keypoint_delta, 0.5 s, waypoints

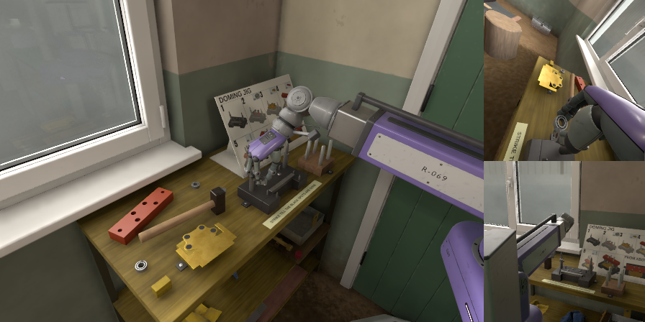R 70 468 636, 1 100 0, -91 1 -40, 21, tips 15 29 122, 25 65 123, 7 65 122, -8 28 65, -17 31 57. Base. Camera 1367, 1 55 84, 100 -3 0

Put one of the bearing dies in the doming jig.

R563493630488500492512500510t501513496i499492498m500495498r500500499l501500501
